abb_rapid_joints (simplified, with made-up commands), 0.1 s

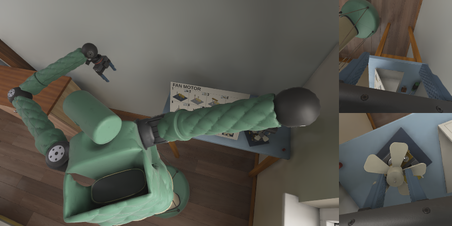R joints 33 135 -105 118 117 -24 -2, 24 -825 127, 0 0 -100, 63 78 0, 35. L joints 91 36 -80 117 104 -90 -43, 622 7 382, -12 -17 -98, 82 -58 0, 90. Torso joints 906. Base. Camera -312 -313 1296, 49 1 -87, -24 -96 -15
T_ROB_R: MoveAbsJ [32.7,134.9,-104.8,118.0,117.1,-24.0,-1.8], v10, fine, tool0;
T_ROB_R: g_MoveTo 34.5;
T_ROB_L: MoveAbsJ [91.5,35.8,-80.3,116.7,103.7,-90.0,-43.2], v10, fine, tool0;
T_ROB_L: g_MoveTo 89.7;
Set_torso [905.5];
Set_base [0.0,0.0,0.0];

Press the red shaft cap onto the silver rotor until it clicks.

T_ROB_R: MoveAbsJ [32.9,135.8,-104.5,118.3,117.4,-24.8,-2.2], v40, fine, tool0;
T_ROB_L: MoveAbsJ [91.5,35.9,-80.3,116.8,103.7,-90.0,-43.2], v10, fine, tool0;
